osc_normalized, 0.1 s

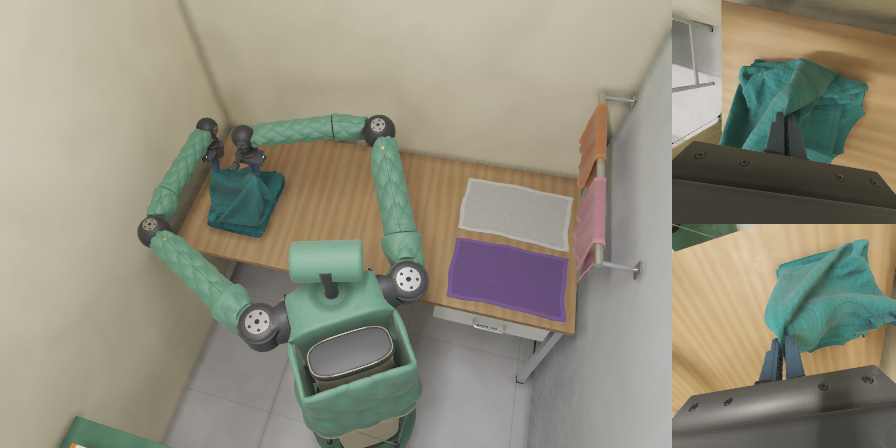R 771 143 1149, 0 0 -100, 54 84 0, 6. L 930 310 1053, -21 13 -97, 82 -52 -25, 3. Base. Camera -567 40 2698, 54 -7 -84, -28 -96 -10

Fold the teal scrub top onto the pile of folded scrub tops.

[-0.033, -0.009, 0.063, 0.000, 0.000, 0.000, 0.88, -0.041, 0.025, 0.125, -0.037, -0.053, 0.000, 0.99, 0.000, 0.000, 0.000]
